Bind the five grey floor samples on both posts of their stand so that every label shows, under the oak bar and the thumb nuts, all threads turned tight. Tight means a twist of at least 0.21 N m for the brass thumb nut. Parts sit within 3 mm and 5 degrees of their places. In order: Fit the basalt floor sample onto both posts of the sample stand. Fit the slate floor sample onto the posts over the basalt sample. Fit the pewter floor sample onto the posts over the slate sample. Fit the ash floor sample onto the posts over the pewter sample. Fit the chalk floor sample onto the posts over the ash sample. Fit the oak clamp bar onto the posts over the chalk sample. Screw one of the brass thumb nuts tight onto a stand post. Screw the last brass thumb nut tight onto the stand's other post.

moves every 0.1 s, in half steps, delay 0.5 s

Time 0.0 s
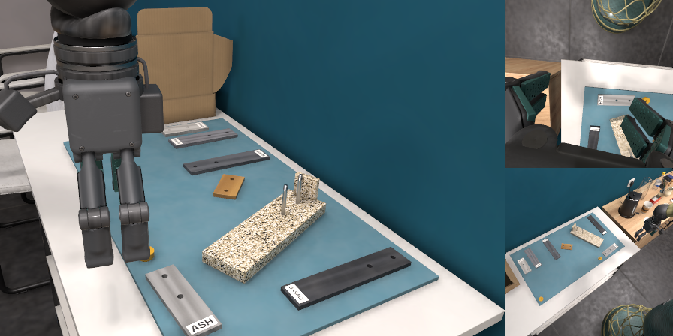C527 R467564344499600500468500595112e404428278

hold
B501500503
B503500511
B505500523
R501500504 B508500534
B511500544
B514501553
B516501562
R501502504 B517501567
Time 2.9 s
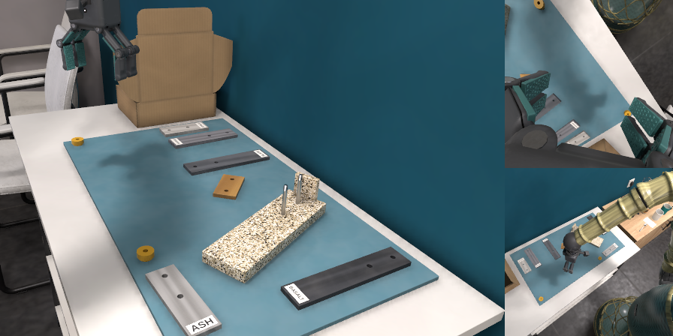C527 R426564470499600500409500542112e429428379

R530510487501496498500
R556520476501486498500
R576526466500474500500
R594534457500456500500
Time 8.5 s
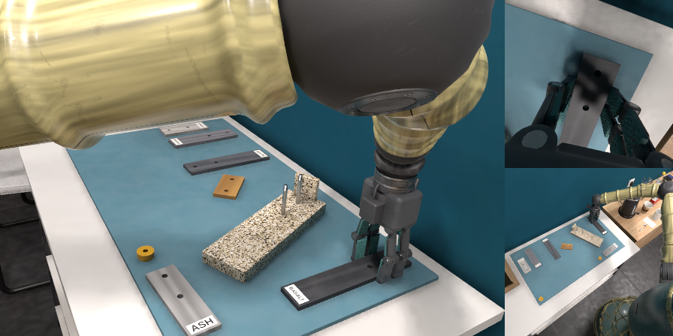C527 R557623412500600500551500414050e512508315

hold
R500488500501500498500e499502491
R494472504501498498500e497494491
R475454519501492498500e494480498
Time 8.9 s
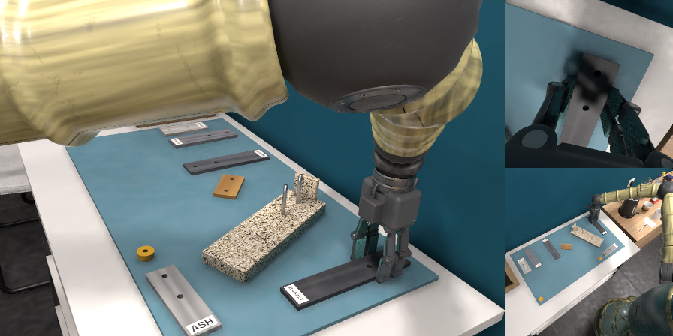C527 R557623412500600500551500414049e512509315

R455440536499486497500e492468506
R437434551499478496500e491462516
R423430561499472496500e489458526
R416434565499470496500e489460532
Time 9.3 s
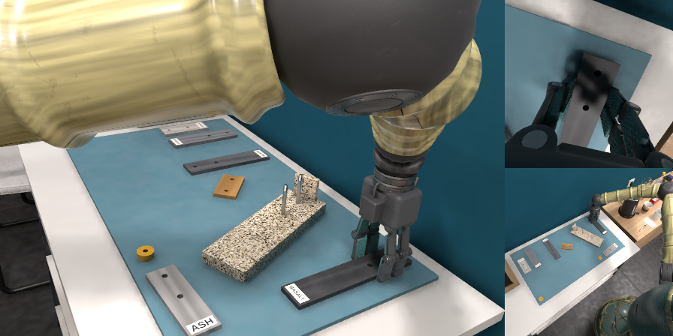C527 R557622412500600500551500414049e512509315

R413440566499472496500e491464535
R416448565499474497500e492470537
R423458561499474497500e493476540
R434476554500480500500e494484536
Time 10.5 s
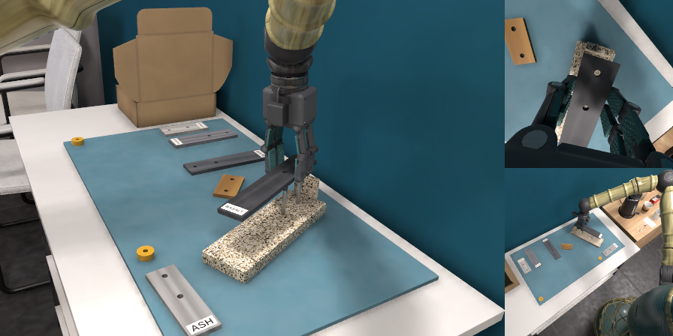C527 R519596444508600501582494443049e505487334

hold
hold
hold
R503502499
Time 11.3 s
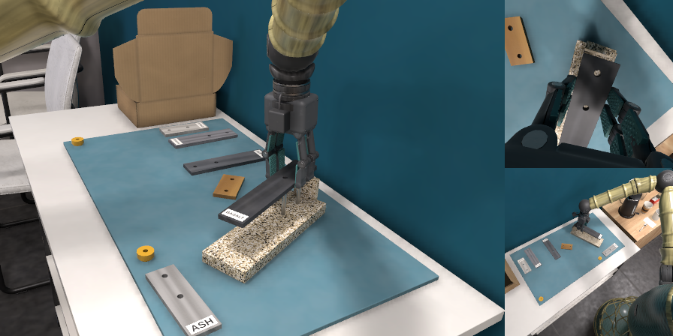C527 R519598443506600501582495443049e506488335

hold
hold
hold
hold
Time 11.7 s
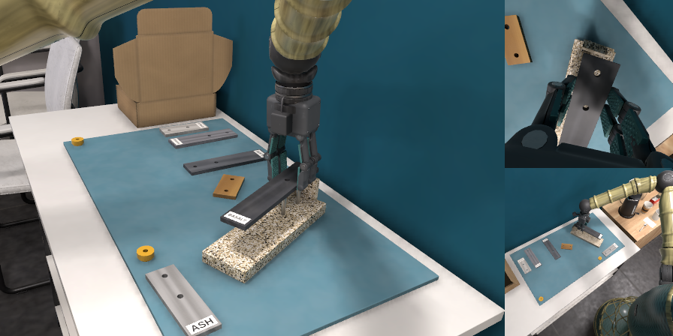C527 R520599443507600501582495443049e506488334

R497500503
R494500506
R491500508
R491502508
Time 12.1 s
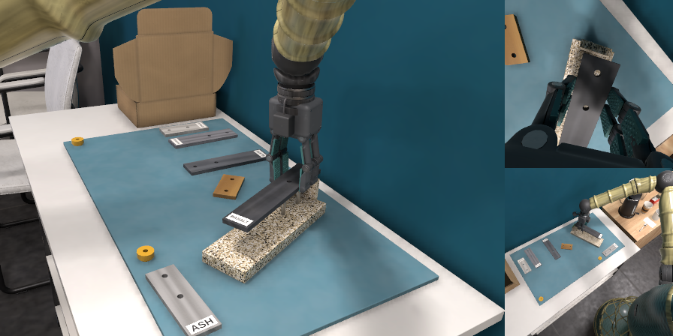C527 R521599443506600501582495442049e506489334

R494506504
R497508501
R498510499
R498510499
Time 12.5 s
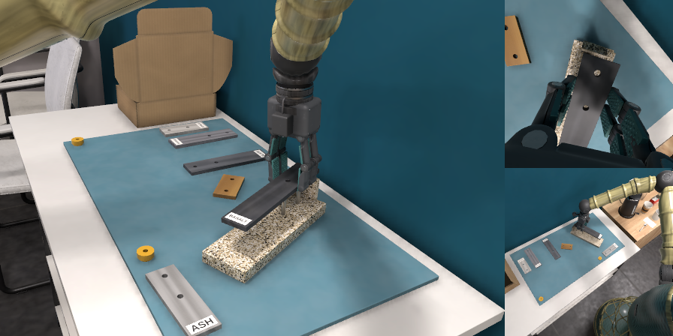C527 R520599444506600501582495442049e506488335

R496510501
R496510499
R496508499
hold
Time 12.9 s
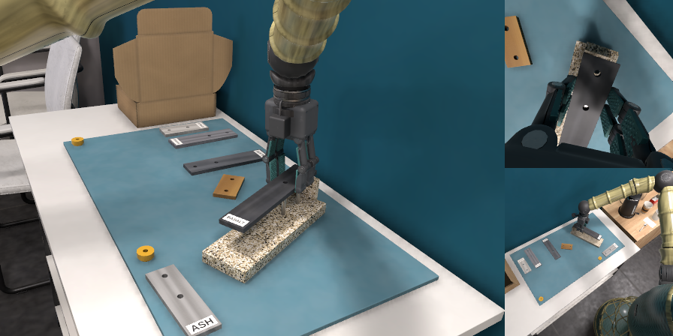C527 R519601444506600501582495442049e506488337

R496500499
hold
hold
R496516499498500506500
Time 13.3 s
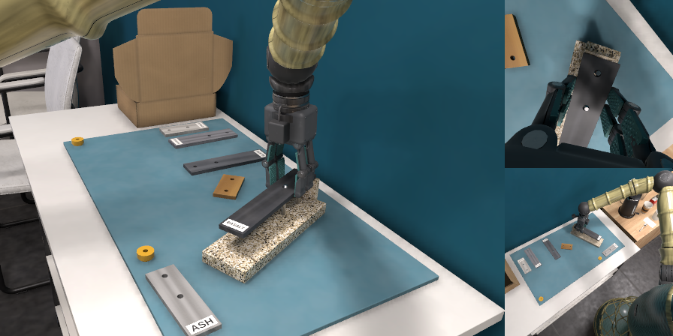C527 R519604445507600501582495442049e506489338

R498534499498500508500
R498550499497500510500
R499552497498500508500e513534517
R499538497
R498524499499500502517
R498510499
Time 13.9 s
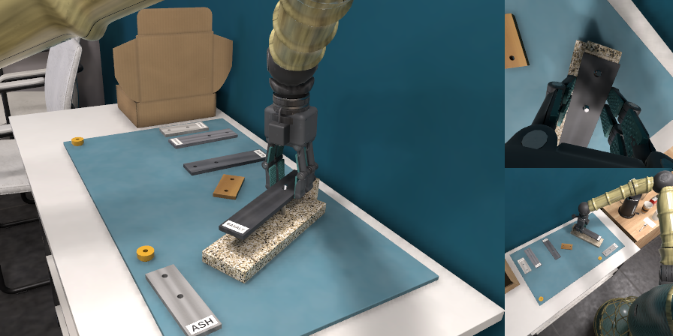C527 R519605445505600501582496442049e507490338

hold
hold
R498500499
hold
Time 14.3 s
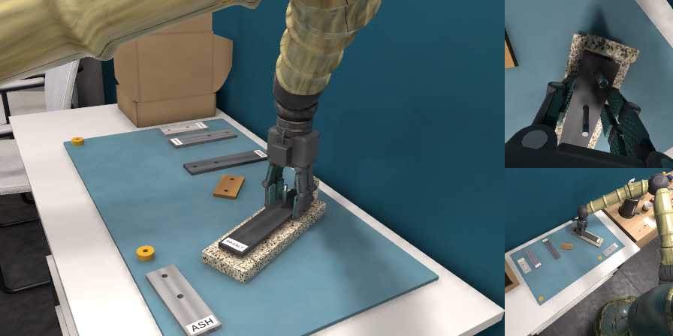C527 R520615445501600500582500442049e509495341

hold
hold
hold
hold
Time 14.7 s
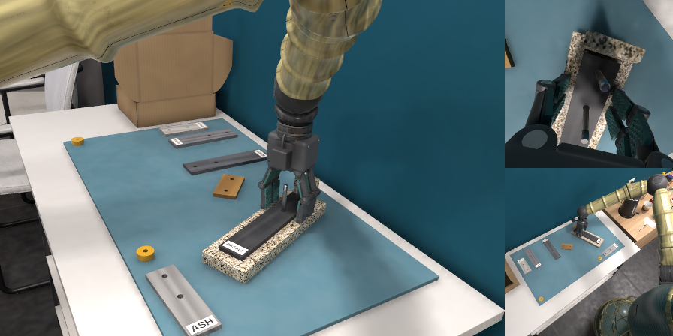C527 R520617444500600500582500442067e509496342

R497496503
R494494504
hold
R496498501
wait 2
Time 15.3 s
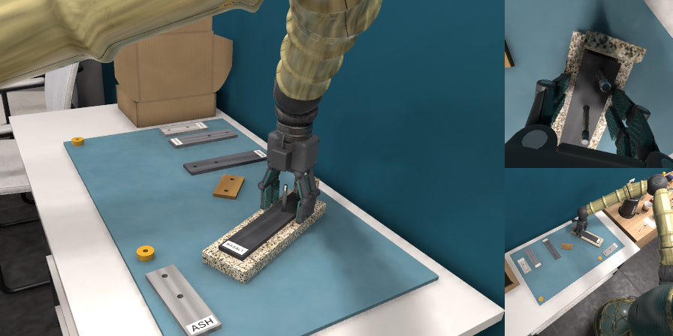C527 R519617444500600500582500442067e509496342

R498484499
R498468499500504500500
R498448499500522500500
R497432501500546500500
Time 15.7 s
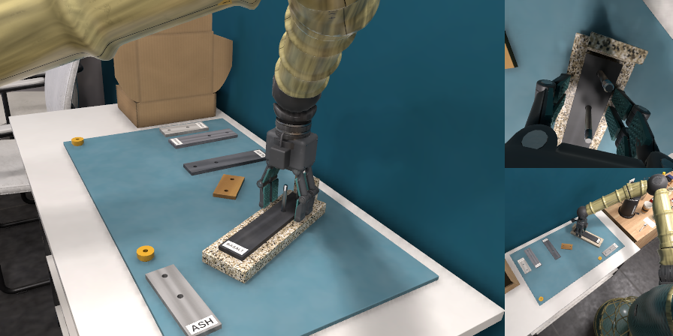C527 R519616445500600500582500442067e509496343

R492428510500570500500e480456496
R486434518500586500500e475450513
R476452534500594500500e468444540
R465470548500594500500e462444563
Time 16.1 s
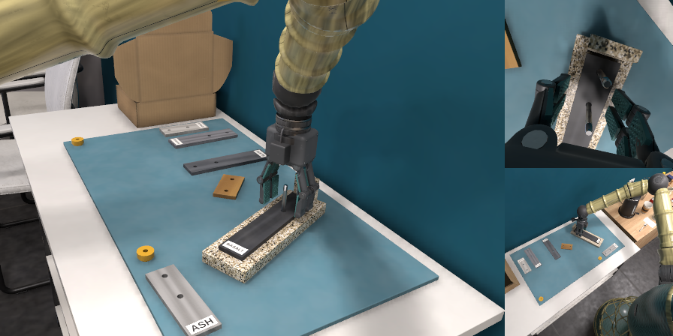C527 R519613445500600500581500441067e508494342

R457492553500594500500e459448579
R457504555500594500500e457456587
R459510556500594500500e454460590
R459512556500594500500e449464591
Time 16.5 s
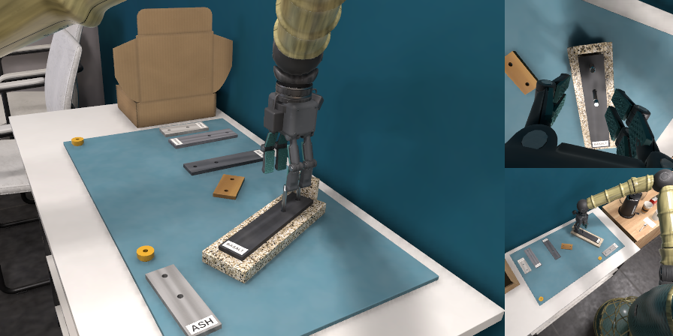C527 R517599447500600500544500410067e504485341

R459512556500594500500e445466589
R457512553502594501500e441470590
R457512553503594499500e435472588
R459510556501596498500
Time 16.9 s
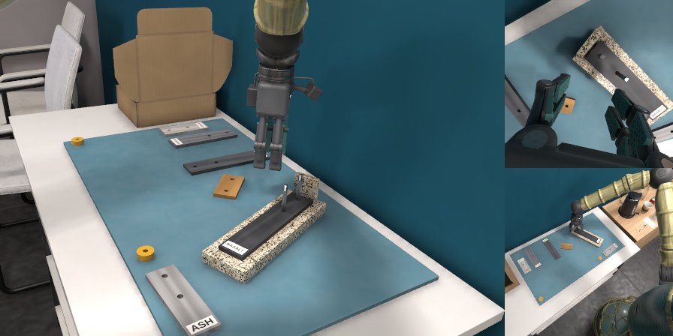C527 R509596458500600500474500404067e495473357

R459512556500594500500
R459512556502594501500
R459512554502594501500
R457512553500594500500
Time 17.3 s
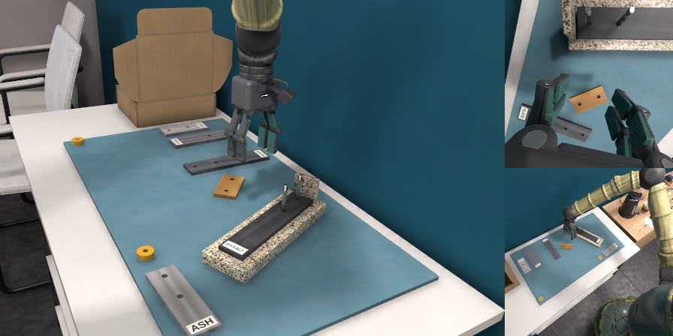C527 R500599471500600500417500445067e483466378

R458514558501594498500e421504579
R459522556501588498500e427512575
R463534549502566501500e442524567
R468546540502540501500e462532557
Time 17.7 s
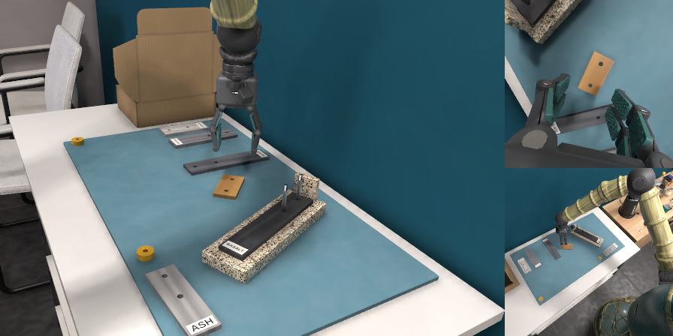C527 R491602483500600500401500514067e468462398

R481542525500518500500e484528537
R492530510
R499514502
hold
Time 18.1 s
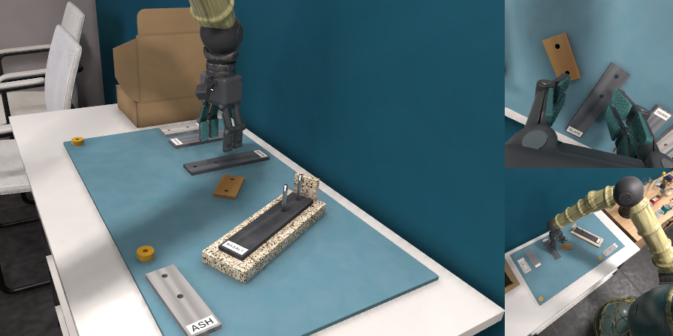C527 R482606496500600500434501575067e451463416

hold
hold
R497508501
R496518501
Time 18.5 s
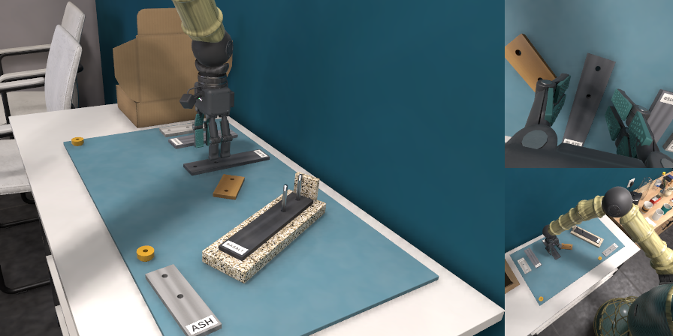C527 R477614502500600499449501586067e446469425

R495528503
R497532503
R497528501
R498518499
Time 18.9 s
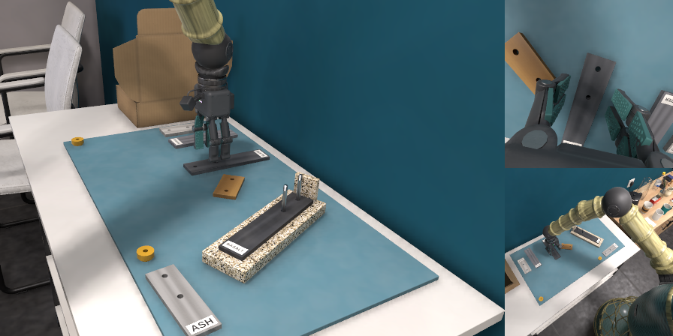C527 R477615502500600500449500586067e446469426

R498508499
hold
R500500500
R500500500500500500471
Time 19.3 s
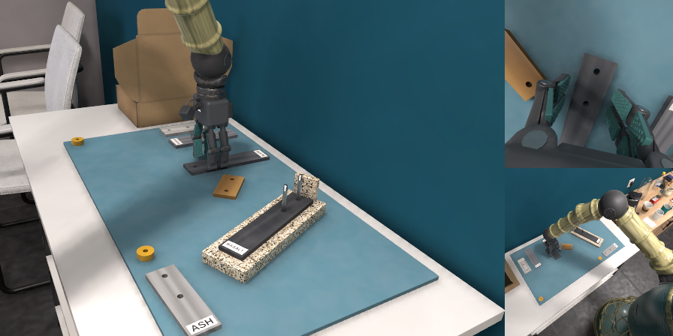C527 R476621502500600499449500586067e446473428

hold
hold
hold
hold
hold
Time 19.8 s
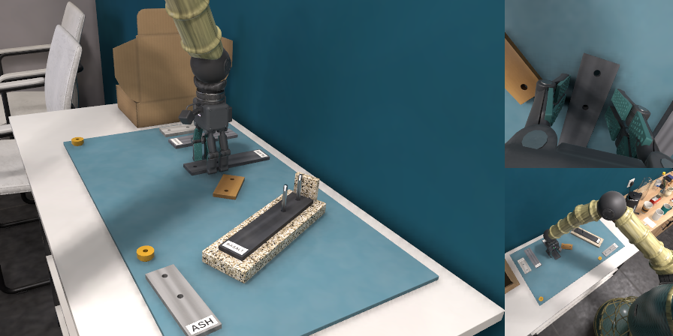C527 R476623502500600500449500586067e447474429

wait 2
R501486498501500498500
R504474493501496498500
R515462480501474498500
R526458466501452498500
R530464461500436500500
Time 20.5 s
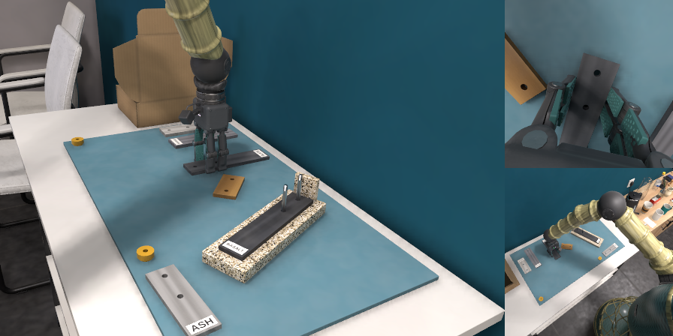C527 R476623502500600500449500586049e447474429

R527474463498428499500
R524478466497426497500
R524478466499426497500e557492441
R526478464498424499500e561498436
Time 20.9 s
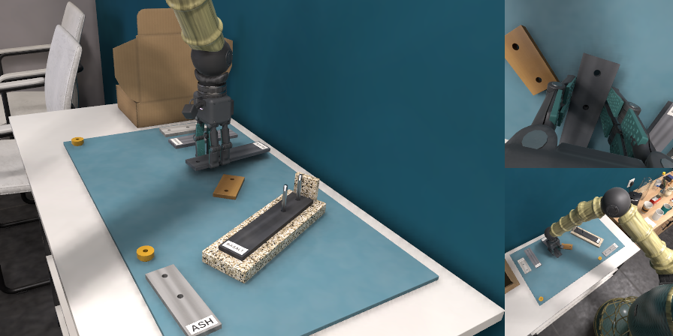C527 R479617499501600500437501578049e447470426

R527480463498424499500e558500437
R526482464497426497500e554502438
R524480466497426497500e552504437
R524482464496424499500
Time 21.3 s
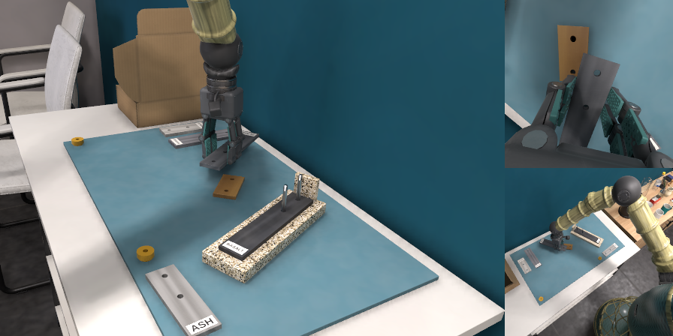C527 R484611491502600500406502534049e458466413

R526482464498424499500
R529484463498426499500
R526482464497426497500
R526482464497424497500
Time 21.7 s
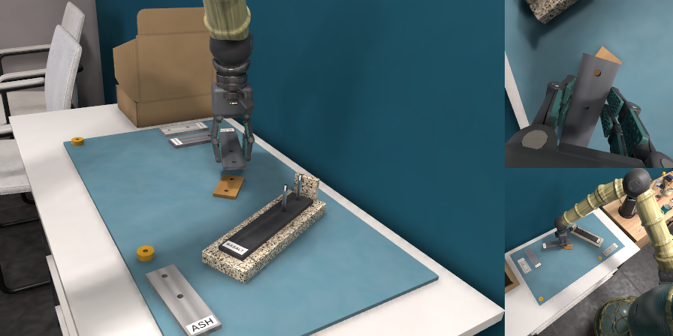C527 R491607483503600500403503477049e471466399

R525482462496424499500e545522433
R527482463496426499500e544524430
R527484463497426497500e538524435
R526486464495424496500e535524438
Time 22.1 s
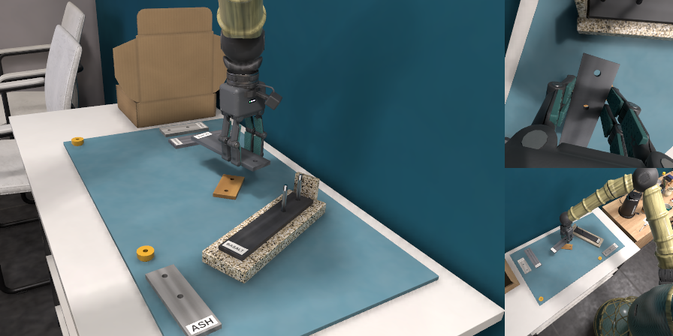C527 R497603475504600501431503428049e482468384

R524484464494424498500
R526484464494424498500
R527486463496426499500
R527488463496426499500e529532438
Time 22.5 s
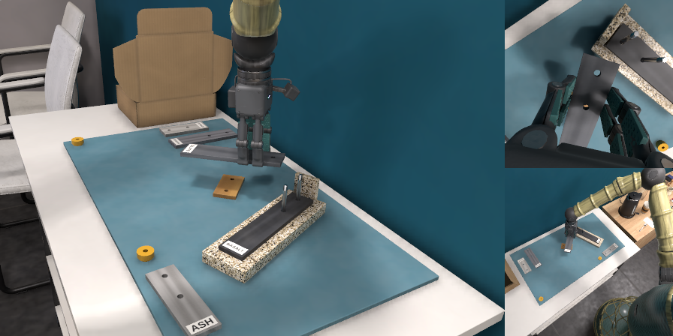C527 R503599466505600501482502402049e491472369

R530490461494428498500e527534437
R534498454494440498500
R535504450496458499500
R525512462498478499500
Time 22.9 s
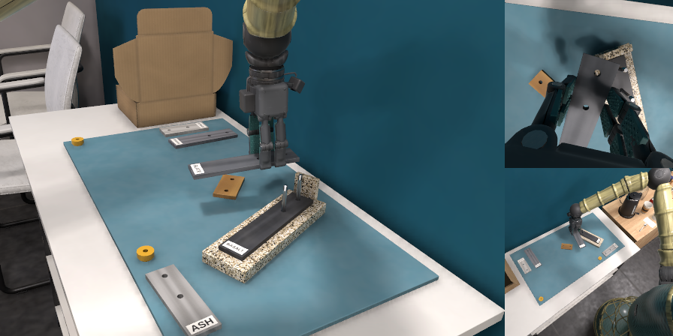C527 R509596458506600501539499408049e498477355

R513518481
R504514495
hold
hold
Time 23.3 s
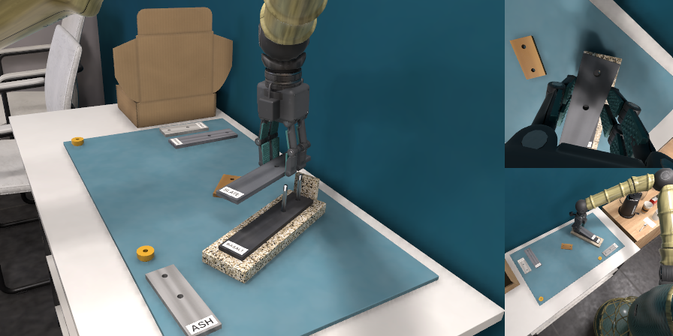C527 R516595448507600502578496438049e504484341

hold
R499498502499500502500
R499502502499500504500
R500508500498500506500
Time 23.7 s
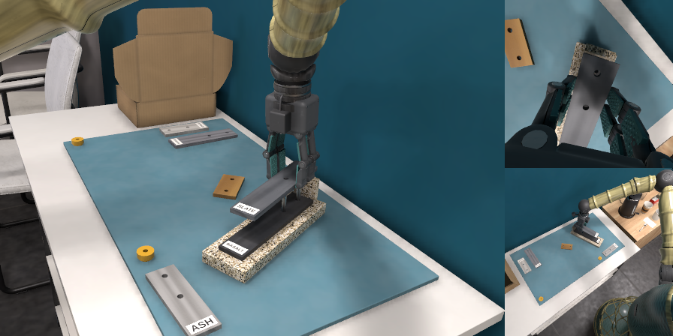C527 R519599445507600501582495442049e505487336

R498510499
R498510499
R498510499
R498510499
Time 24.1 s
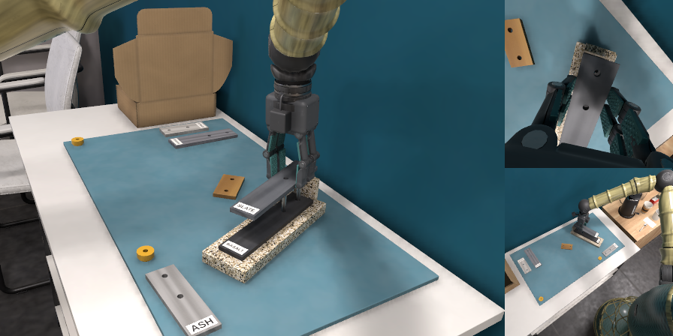C527 R519598445506600501582496442049e505487336

R497510501
R497510501
R498508499
R498504499
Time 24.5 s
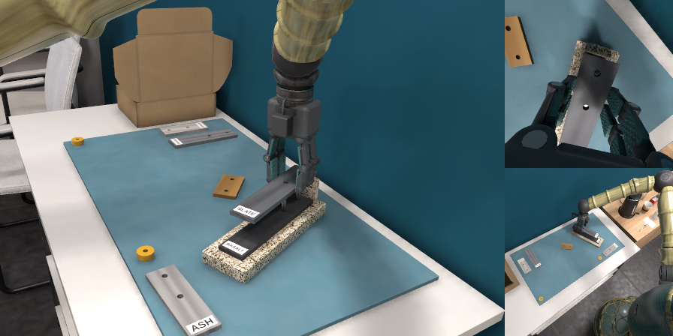C527 R519601444504600501582497442049e506489337

hold
hold
R498500499
R498510499499500502500e506512502
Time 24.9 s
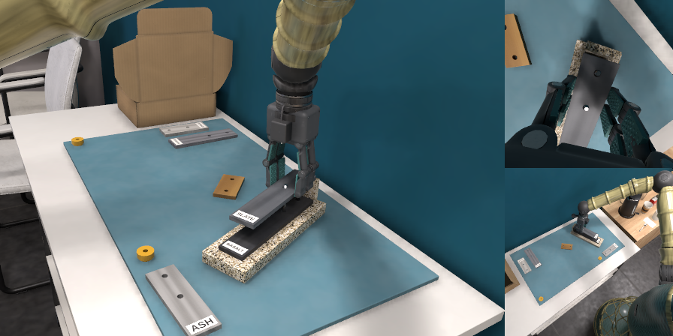C527 R519603445504600501582497442049e506489338

R498524499499500504500e508518507
R500538500499500504500e509520511
R501540498498500506500
R498530499
R498520499502500501517
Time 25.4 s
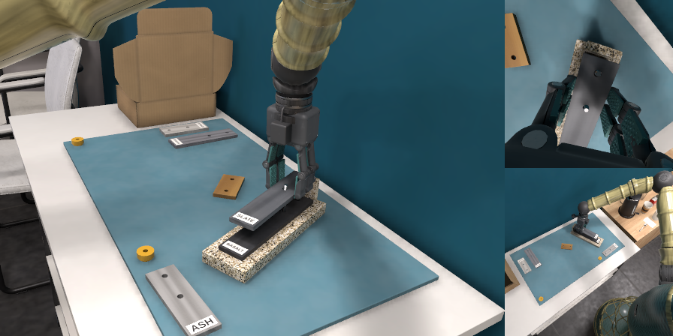C527 R519604445504600501582497442049e506489338

R498508499
hold
hold
hold
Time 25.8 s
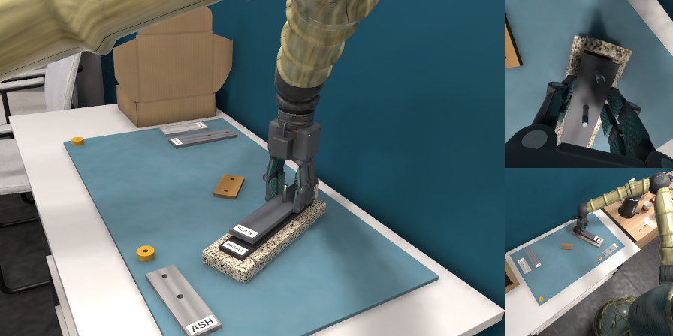C527 R520612444500600500582500442049e508494341

hold
R498486499
R498468499
R497444501498502499500
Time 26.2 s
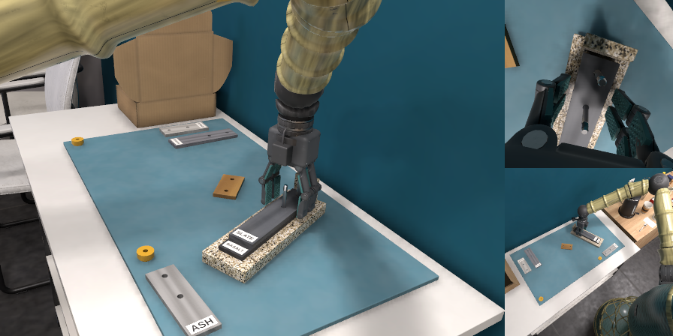C527 R520614444500600500582500442067e509495341

R496426507498504499500e490476484
R486418531500506500500
R475424557500510500500
R463460587498512499500
R453500605498512499500
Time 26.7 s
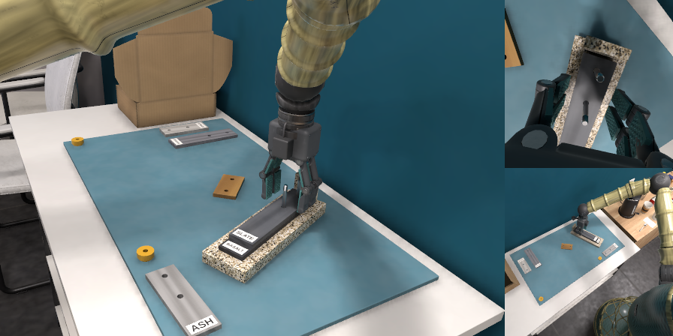C527 R520610444500600500582500442067e508494340

R451520612500512500500
R453524611502512501500e473506615
R452524608502512501500e471514613
R451524610503512499500e466514611
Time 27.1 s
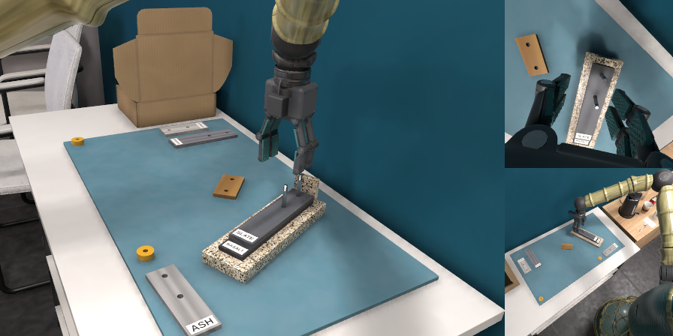C527 R516593453500600500578500437067e505486342

R451522612503512499500e461516612
R451524612503512499500e458524608
R451524610502514501500
R454524609502514501500
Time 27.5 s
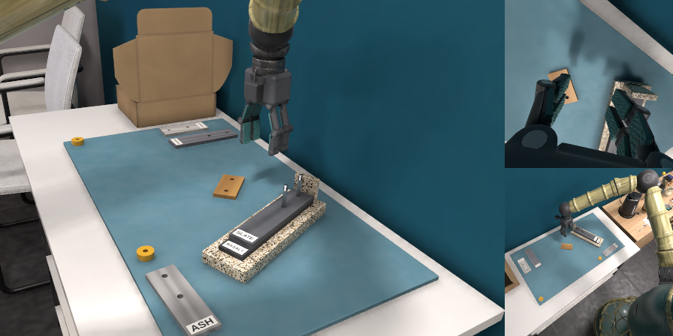C527 R506597477500600499572500430067e499484368

R453524611503512499500
R451524610503512499500
R451524610503512499500
R454524607501510498500
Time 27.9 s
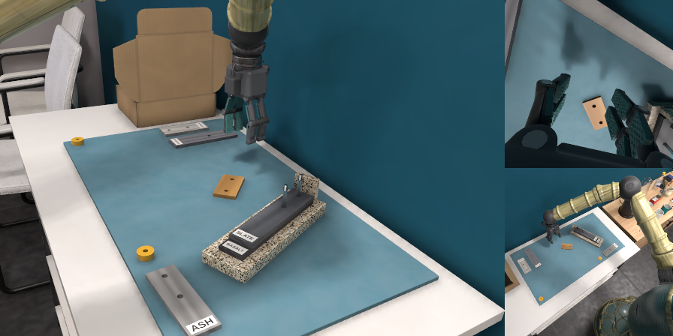C527 R495602502500600499565499424067e491487393

R461526593503508499500
R469526574
R483524547503502499500
R492522525
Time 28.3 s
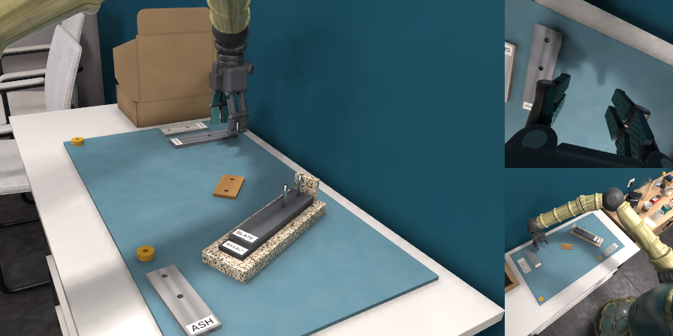C527 R485607526499600499557500418067e479496415

R497512510
R499504502
hold
hold
